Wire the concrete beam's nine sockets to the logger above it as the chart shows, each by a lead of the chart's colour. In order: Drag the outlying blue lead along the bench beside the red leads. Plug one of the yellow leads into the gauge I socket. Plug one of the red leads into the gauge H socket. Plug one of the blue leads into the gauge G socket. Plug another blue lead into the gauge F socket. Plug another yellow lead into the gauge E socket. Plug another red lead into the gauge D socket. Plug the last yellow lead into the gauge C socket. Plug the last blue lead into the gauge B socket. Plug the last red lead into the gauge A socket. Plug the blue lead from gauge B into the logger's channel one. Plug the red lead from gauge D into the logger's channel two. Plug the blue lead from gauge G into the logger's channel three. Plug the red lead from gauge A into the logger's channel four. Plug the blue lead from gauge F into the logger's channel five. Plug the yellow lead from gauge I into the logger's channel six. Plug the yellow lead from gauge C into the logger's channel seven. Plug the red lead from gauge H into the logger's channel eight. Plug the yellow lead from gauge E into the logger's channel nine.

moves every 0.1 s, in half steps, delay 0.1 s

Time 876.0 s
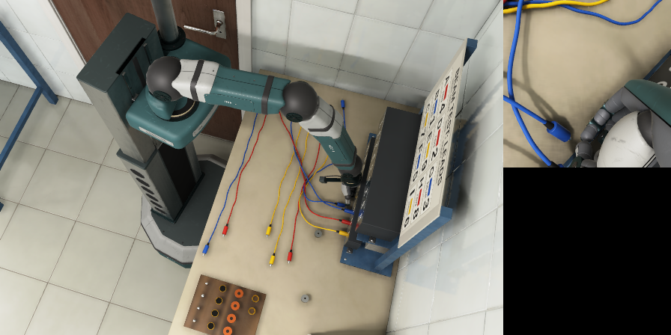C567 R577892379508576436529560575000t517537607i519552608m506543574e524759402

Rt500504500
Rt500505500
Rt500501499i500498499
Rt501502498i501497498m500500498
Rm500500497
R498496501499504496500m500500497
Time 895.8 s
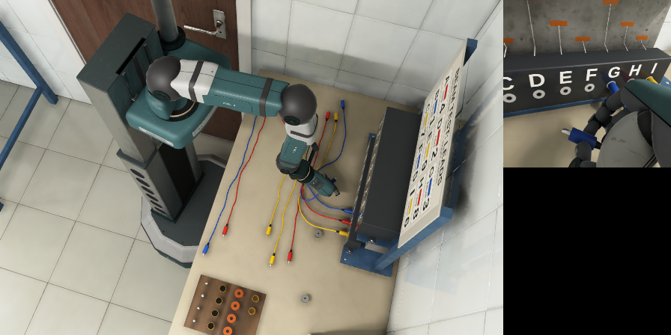C567 R562888395541583537556509417001t518534606i519557608m506544564e522755398

R485468457531540517500t501512493i502487492
R485478455529542516500t501514492i503486491
R483486454528542518500t502515492i503485490
R483490454528544518500i501485490
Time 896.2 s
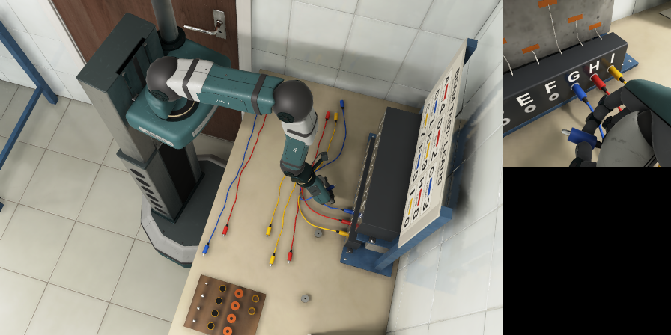C567 R559881387544579543527534410001t518535605i521557608m506545563e518743393

R485494455526544518500
R485498455524544517500
R485500455522544516500
R485500457522544518500
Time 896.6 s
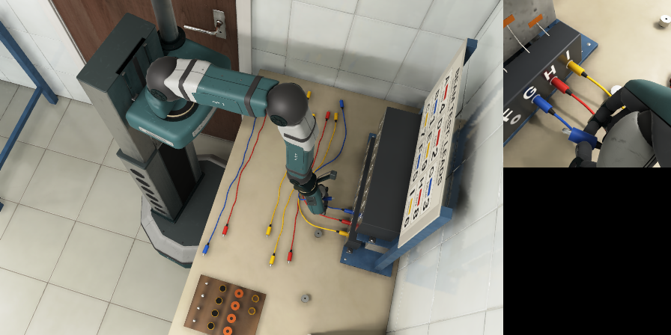C567 R556879378548576543492553416001t518535605i519557607m506545563e515739388

R483502456522544518500
R485502457519546520500
R485504457519546520500
R485504457518546519500
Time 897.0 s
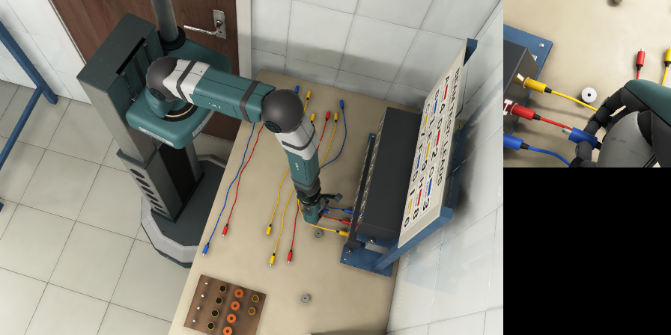C567 R553880369552576538459562433001t518535605i519557607m506545563e512738383

R485504457515546521500
R487506457515546521500
R487508457515546523500
R487510457513546522500
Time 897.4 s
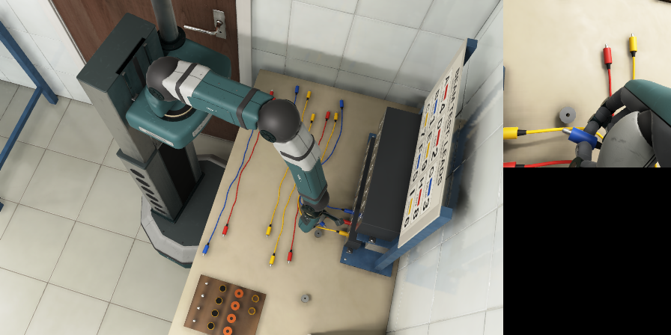C567 R550881359552580530431560461001t518535605i519557607m506545563e510741378

R487512457511544522500
R488518459509540521500
R490520462507536519500
R490526466506530516500
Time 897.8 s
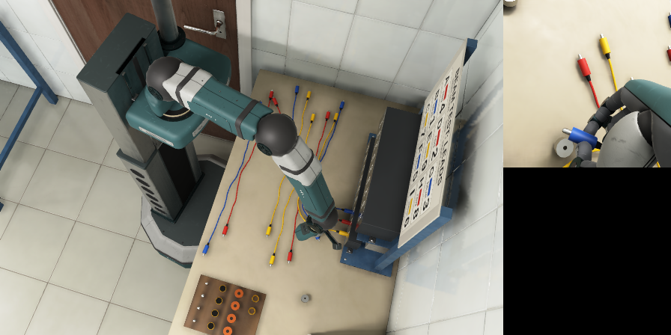C567 R547884349547586520413549491001t518535605i519557607m506545563e509749373

R491532471505526514500
R494538478502518509500
R496542484501508504500
R498538491t502513494i503486492
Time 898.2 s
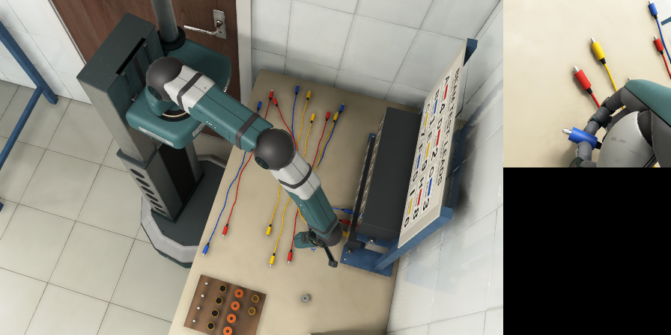C567 R545891343541590514409540510001t518535605i519557607m506545563e508761369

R499528496t502509496i502490494m500501499
R498514499498502499500t501505498i501493496
hold
hold
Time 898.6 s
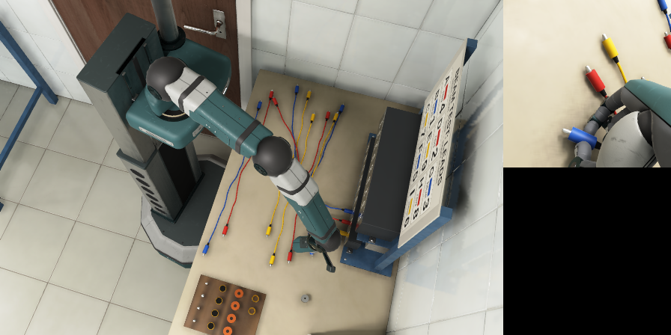C567 R544897341541590514409540511002t519534606i519557608m506546562e507767369

R502500501
hold
R500500500
Rt500504498i501495497
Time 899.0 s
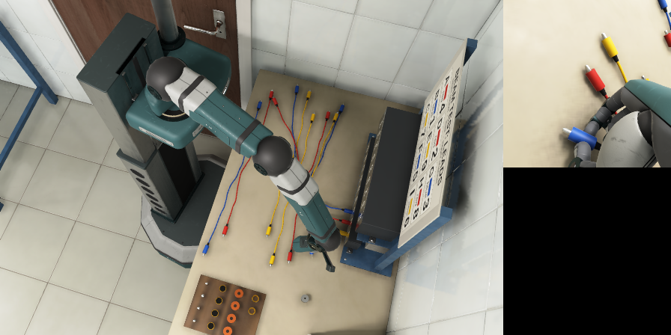C567 R544897341541590514409540512002t519534606i518557608m506546562e507767369

Rt500501500i500499500
Rt500498500i500501500
Rt500496500i500503500
Rt500494499i499507499m500500501
Rt499494500i499507499m500498506
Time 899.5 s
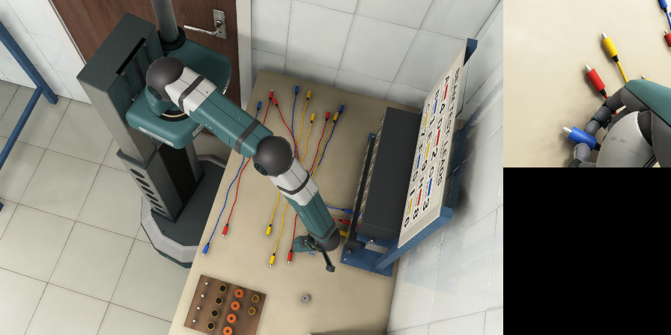C567 R544897341541590514409540512006t518532606i518559608m506546562e507767369

Rt499498501i499504500m500498507
Rt499501500m500500506
Rt500502500m500500506
Rm500500505
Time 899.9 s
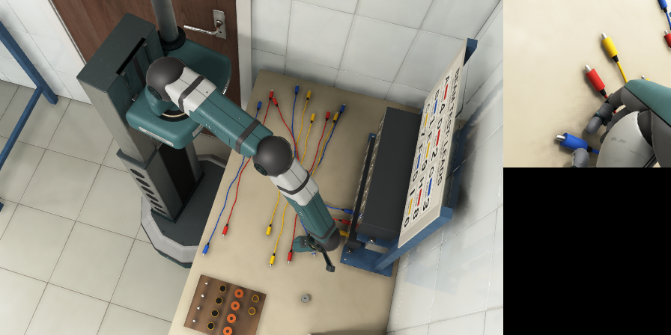C567 R544897341541590514409540512012t518528607i517565608m506544568e507767369

R500498500m500499504
Rm500500502
R500492500t500499500i500501500
R500474500
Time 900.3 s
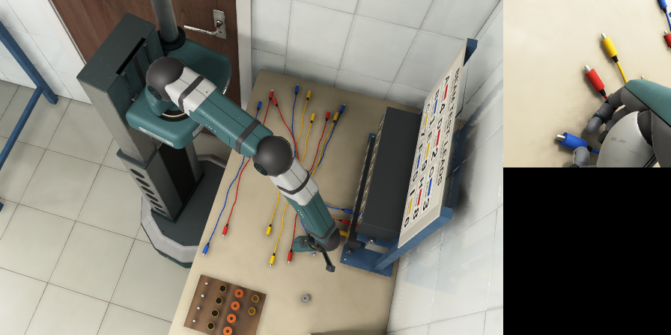C567 R544896341541590514409540512011t518529606i517565608m506543574e507766369

R500460500501494498500
R498460499500482492500
R499468498500470485500
R499478496499458481500
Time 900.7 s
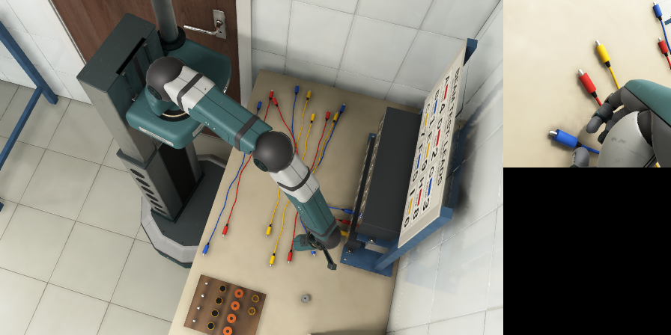C567 R544890341543589516410542506012t518528606i517566608m506544574e507759368

R499488496498450479500
R499492498496446478500
R499492498493446479500
R501490498491444481500
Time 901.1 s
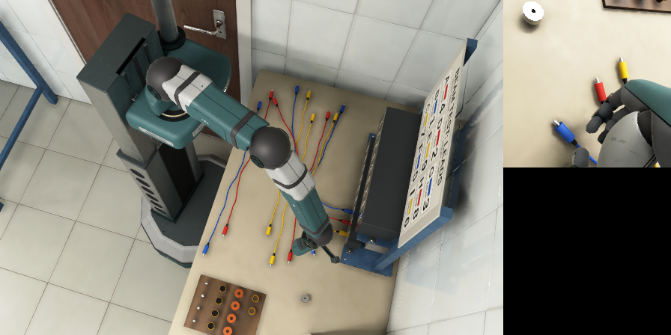C567 R544886341547583530420555475012t518528606i517566608m506544574e505752367

R501492498488444482500
R501492496488444484500
R501494498487446486500
R501492498485446488500
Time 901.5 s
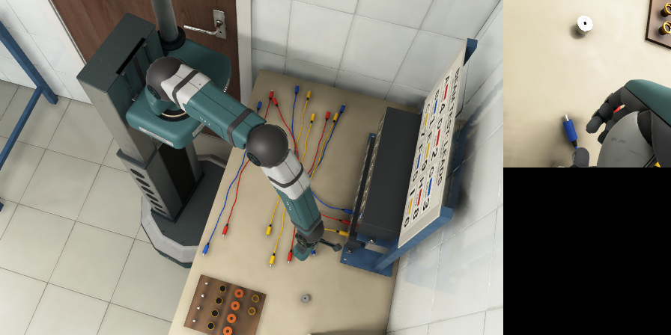C567 R544884341542580543446560441012t518528606i517566608m506544574e503748367

R502492499482444489500
R502492501482444491500
R501492502481446493500
R504492501479446492500
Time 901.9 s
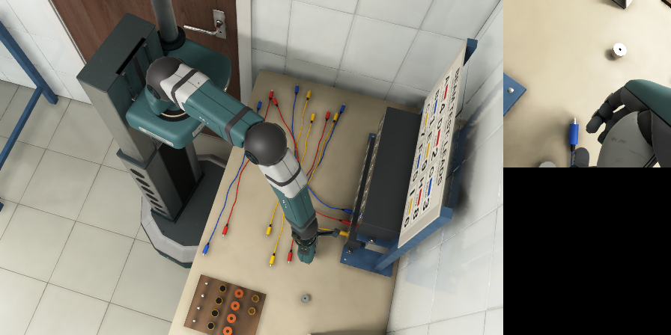C567 R544883341530583548480555419012t518528606i517566608m506544574e502745367

R504492501477446494500
R501492502476446496500
R503492505476448498500
R503492505474448497500
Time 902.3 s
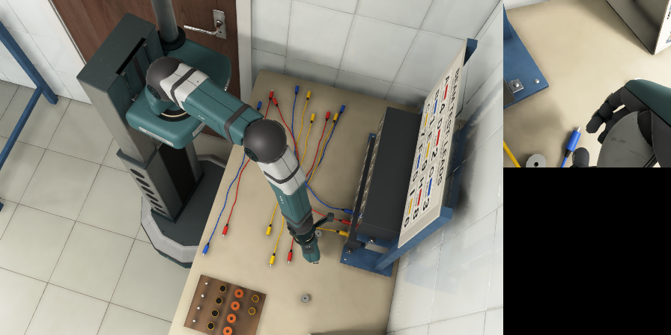C567 R544881341515589543517540410012t518528606i517566608m506544574e502742367

R503494505473448499500
R500494506473448501500
R500494506470450502500
R500496508470450502500
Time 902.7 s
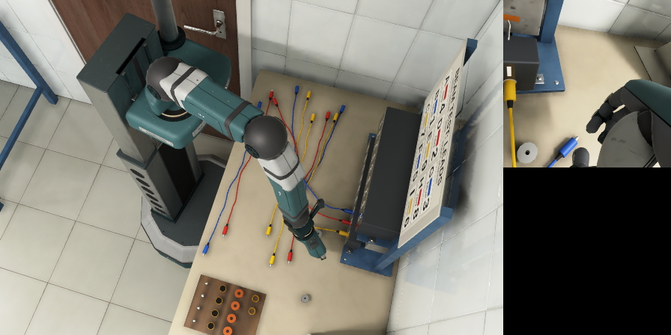C567 R544880341501596527552522417012t518528606i517566608m506544574e503741369

R498498508468452502500
R496502507466452503500
R496506507465452505500
R498508506465454507500
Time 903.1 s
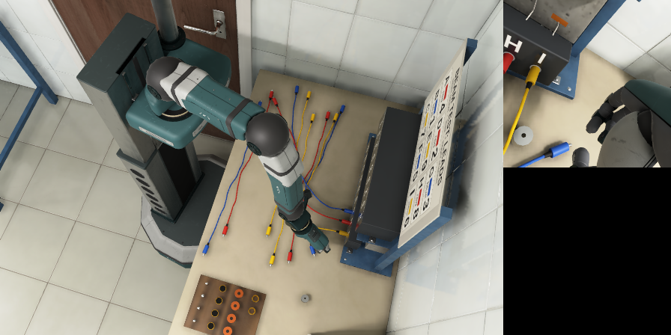C567 R543880342494600502578506438012t518528606i517566608m506544574e504740370

R498508506463454507500
R499508504461456506500
R497510503461458508500
R497512503462460508500
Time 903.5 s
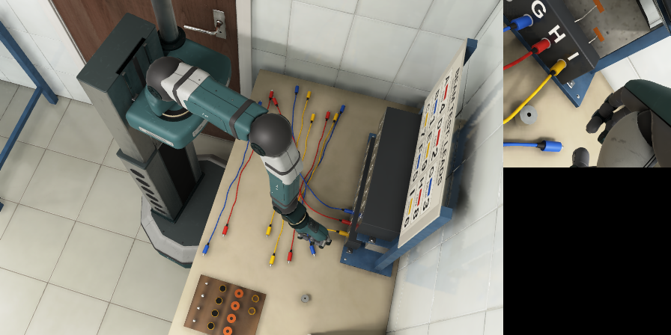C567 R543881341493596473595497468012t518528606i517566608m506544574e506743371

R498512501462462508500
R498510499465468507500
R499512498474476505500
R499520489487490503500
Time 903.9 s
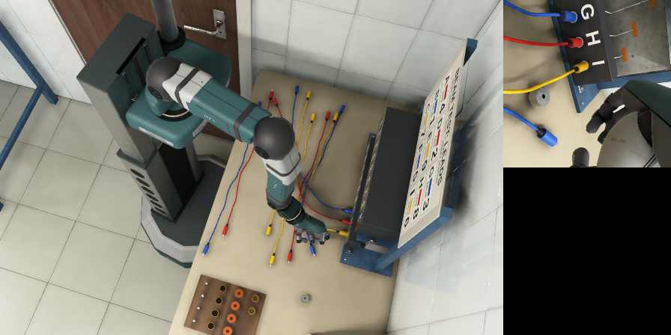C567 R542883341499584446600499496012t518528606i517566608m506544574e508749371

R500522484496498501500
R499514489
hold
hold
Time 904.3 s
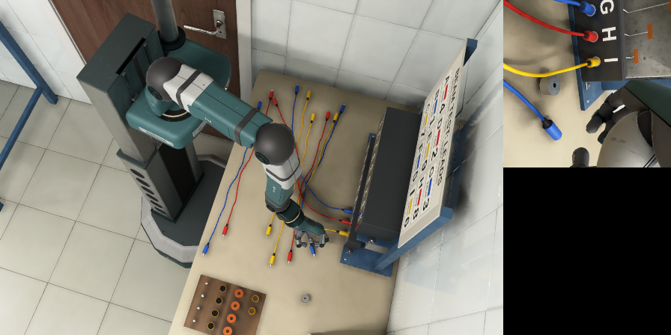C567 R542887338500581441600500500012t518528606i517566608m506544574e508754370

hold
R506512502
R509524505
R511536507500498500500
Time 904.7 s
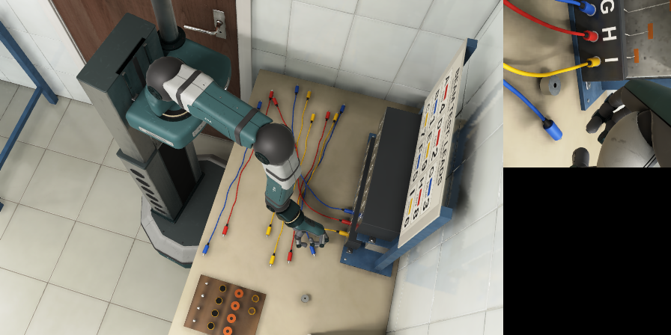C567 R543887338500581441600500500012t518528606i517566608m506544574e508755370

R513540506
R509540505
R505534504t500505500i501495500
R501526502500500500500
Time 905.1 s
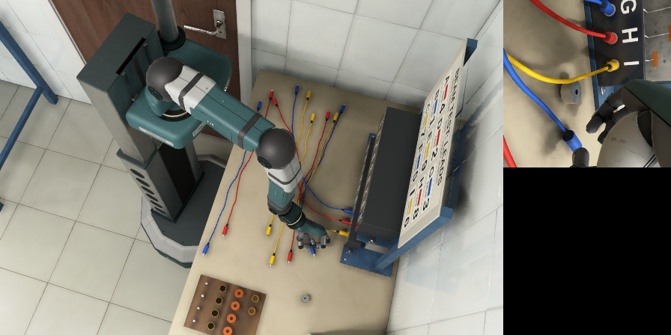C567 R545896339501581441600500502012t518528606i517566608m506544574e509763371

R501518502i501495500
R502508501i500495500
Rt500501500i500495500
Rt500499500i499500500
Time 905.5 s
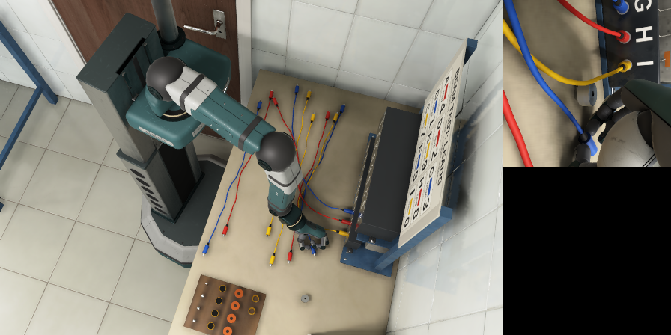C567 R545899339501581441600500502005t518533606i518561608m506544574e509767371

Rt500503497i501495497m500500499
Rt501510494i502490493m500500497
R498502499t502515492i503485491
Rt501509496i502490495m500500497
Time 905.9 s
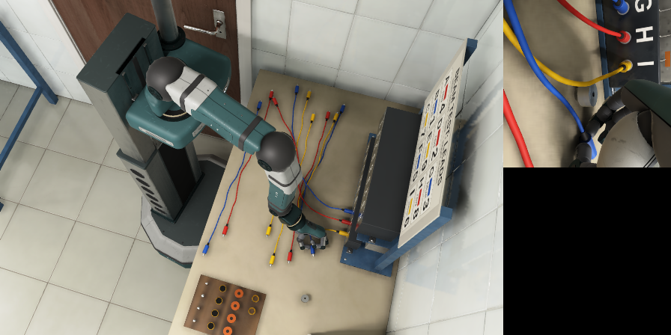C567 R545900340501581441600500502003t518534605i518559607m506544573e509767371

Rt501508497i502490496m500500497
Rt500510496i501489495m500500497
Rt501512494i502487493m500500497
R498500499t501514492i503485491m500500497
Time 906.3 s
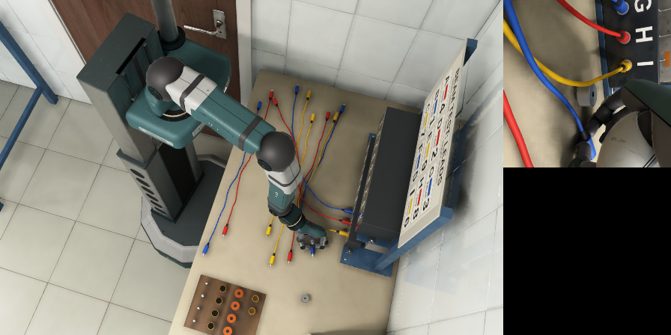C567 R545899340501581441600500502002t518534606i519559608m506544569e509767371

R489490503t501515492i503484490m500500497
R479476507t501513493i503486491m500500497
R473458515499498502500t500509495i502489494m500500497
R470448525498494508500t500506497i500493496
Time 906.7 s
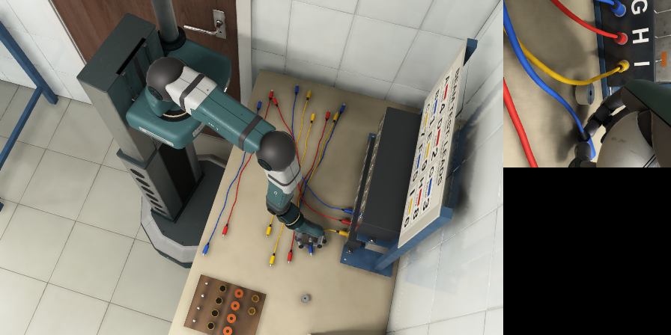C567 R543897340501581441600500502002t518534606i519558608m506544565e509764371

R486444538494482515500i501492496m500501498
R506446545490470522500t500508496i501490494
R524456550489464526500t500510495i502489493
R534468549489462526500t501512494i503487492
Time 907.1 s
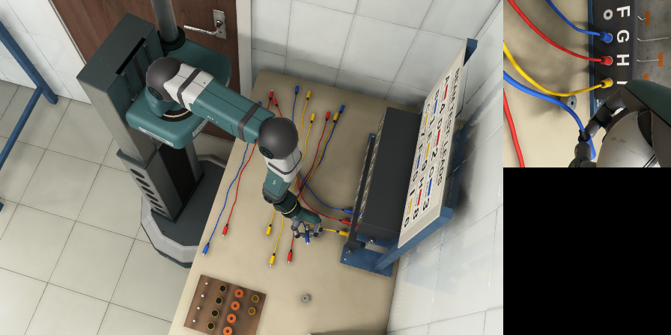C567 R541884349501578437598513517003t518534606i518558608m506545562e511748377

R536478549489460526500t501513493i503486491
R531486552489458526500
R528492555489458524500t500511494i502488492
R524496556489458524500t500508496i501490494
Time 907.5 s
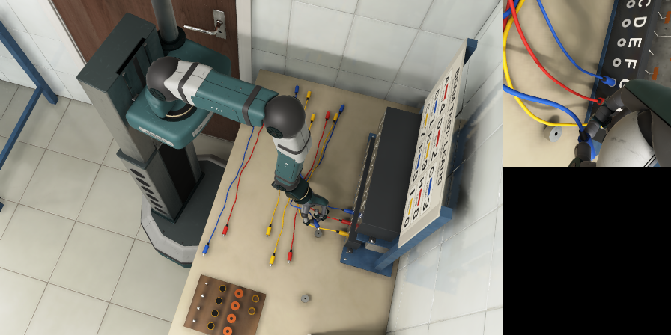C567 R547880358506573432586531540003t518534606i519558608m506545562e514743384

R520500557489458524500t500506497i502493495
R515506560490458522500t500508496i502491494
R512512561490458520500t500509495i502489493
R512516561490458520500t500511494i502488492
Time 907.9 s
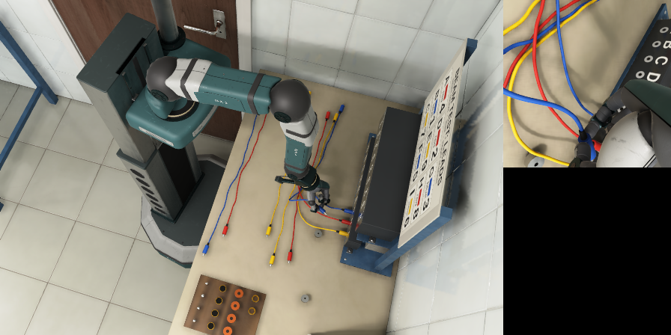C567 R552880370515569429563548561003t518534606i518558608m506545562e517740393

R522522558490458520500t501513493i503486491
R534526551491458518500t501514492i504485490
R551528533492466514500t501515492i504484490
R564530515495476511500
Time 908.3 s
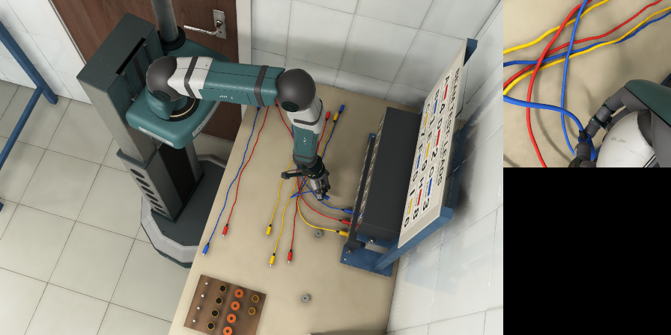C567 R557885382528567431534560572003t518534606i518558608m506545562e521744401

R565526499498488508500
R555520490
R541514488
R527508493
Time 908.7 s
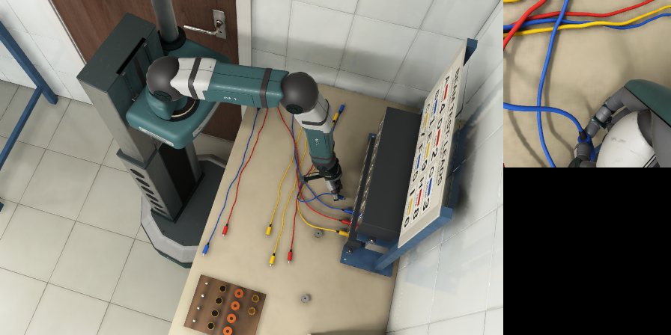C567 R570890382532567433522564574003t518534606i518558608m506545562e523751403

R515504498t500513493i503486491
Rt500509495i503489493
R500500500t499506497i501492495
Ri500493495
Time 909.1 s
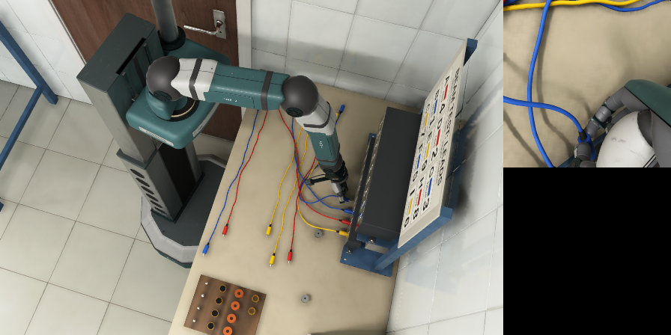C567 R574891381531567433522564574003t518534606i520558608m506545562e523754403

hold
Ri502492495
hold
R502498499498498493500
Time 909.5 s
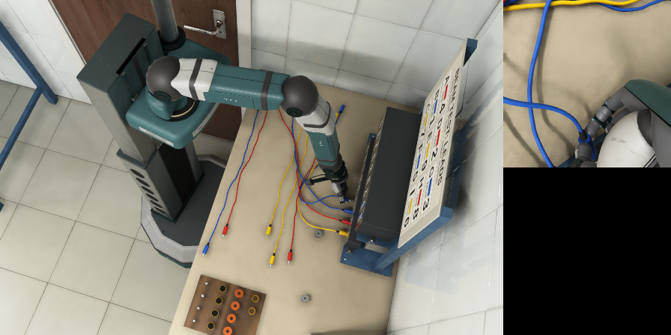C567 R574891381532567433522564574003t517534606i518558608m506545562e523754403

R507498498494496484500
R509498496494498484500
R511498497
R511500499
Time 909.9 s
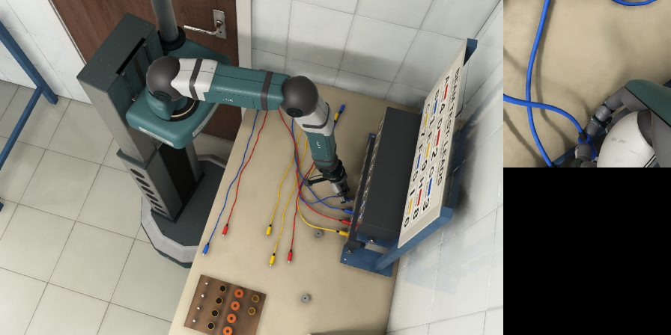C567 R575891381538562431526564572003t517534606i519558608m506545562e523755403

R509500498
R509500496
R509498496
R511498497t501507497i501491495
